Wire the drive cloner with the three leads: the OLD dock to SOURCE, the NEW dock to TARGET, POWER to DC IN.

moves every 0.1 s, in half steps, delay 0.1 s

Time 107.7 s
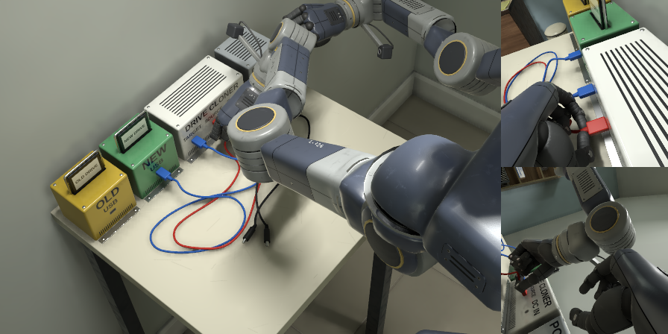C551 R496745514412545483476428435011t515529625i515565625m506544574r490541566l479539560e576723477 L468770488472593523559498581000t516462605i520446608m506455562r490457556l478458551e490706425

R519500482 L507498489t502495497i500506496m500501503r500501502l500501501
R523496478 L505496490t501502500i499497499m500501506r500502506l501501503
R522496476 L508492491t501506502i499491500m500502508l501502507
R519496482 L509484489t501506502i499490500l500501505
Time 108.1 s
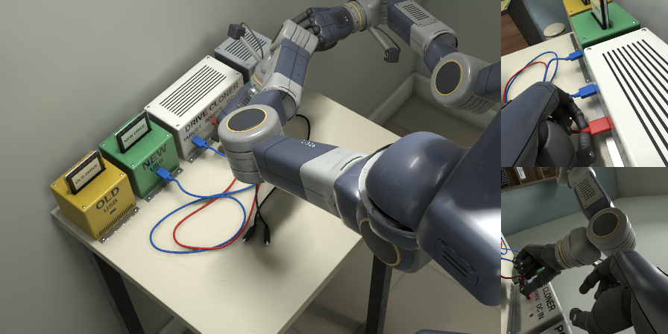C551 R500746511412545483476428435011t515529625i515565625m506544574r490541566l479539560e575730470 L469770487472593523559498580000t518465606i519444607m506456568r490459561l479460554e487705423

R511498488 L514472486t500505500m500500503r500500502
L519462482t500502499m500500504r500500502l500500502
L523458478l501501502
L528458477m500500502r500500502l501500502
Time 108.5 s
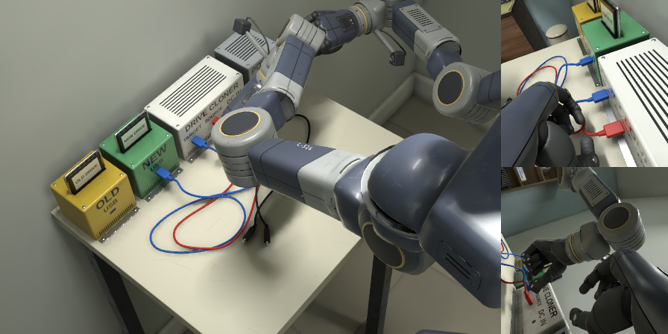C551 R502746509412545482476428435011t515529625i515565625m506544574r490541566l479539560e576731468 L472764483472593523559498580008t518469606i518436608m506457572r490459563l478461558e484704421

L524464479m500500501
L517474486l500500501e493486498
R502498499 L508488491r500501501
hold
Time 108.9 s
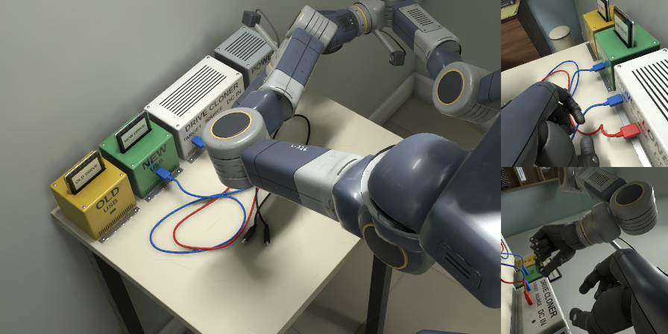C551 R502745509412545482476428435011t515529625i515565625m506544574r490541566l479539560e576731468 L476757480472593523559498580008t518469606i518436608m506457574r490459565l479461560e482702419

hold
L502498499
B500501501
L502498499 B500506511
B499515528
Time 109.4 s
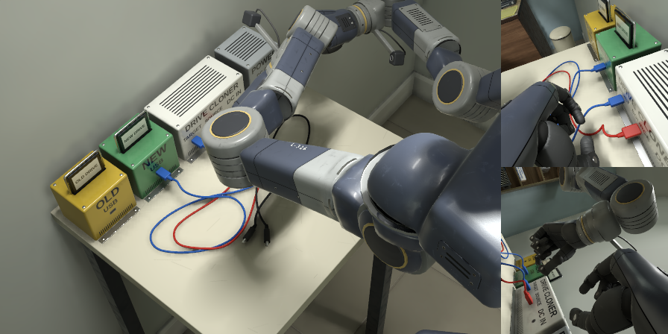C551 R501745509412545482476428435011t515529625i515565625m506544574r490541566l479539560e574731468 L476757479472593523559498581008t518469606i518436608m506457574r490459566l478461560e480702417

B499524544
B498529554
B498530556
B498526549
